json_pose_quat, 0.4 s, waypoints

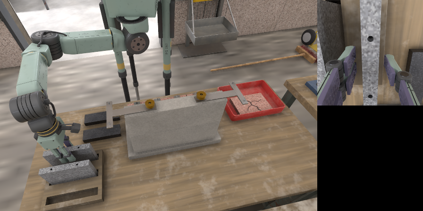R 736 -178 106, 0 0 -100, -96 -26 1, 42. Base. Camera 1032 190 711, -66 -8 -75, -8 100 -4
{"arm": {"position": [0.736, -0.178, 0.106], "rotation": [0.002, 0.795, -0.607, -0.001], "gripper": 0.042}, "base": [0.000, 0.000, 0.000]}

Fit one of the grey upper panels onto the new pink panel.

{"arm": {"position": [0.736, -0.178, 0.096], "rotation": [0.001, 0.795, -0.607, -0.001]}}
